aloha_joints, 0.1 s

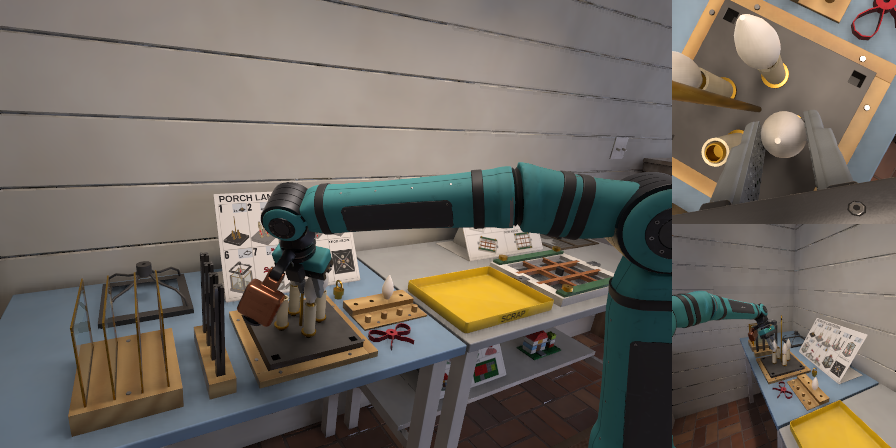R joints -31 5 97 -27 83 -80, 658 237 151, 17 -42 -89, -91 -42 3, 31. Base. Camera 77 728 555, 69 -65 -31, -67 -74 7
[-0.535, 0.094, 1.693, -0.469, 1.445, -1.388, 0.28, 0.000, 0.000, 0.000]

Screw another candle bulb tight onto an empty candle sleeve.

[-0.534, 0.057, 1.737, -0.480, 1.331, -1.564, 0.37, 0.000, 0.000, 0.001]
